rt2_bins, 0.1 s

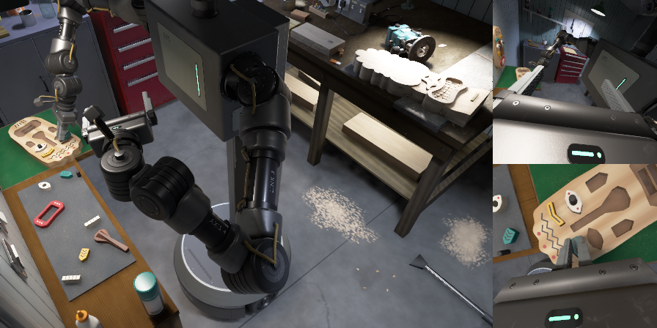R 438 -471 63, 43 -1 -90, -2 -100 0, 12. L 359 131 549, -35 -94 -7, -93 34 12, 110. Base. Camera 534 790 1056, -42 -53 -74, -79 61 0

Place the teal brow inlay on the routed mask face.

0 128 128 128 128 128 128 255 128 128 128 128 128 128 0 128 128 128
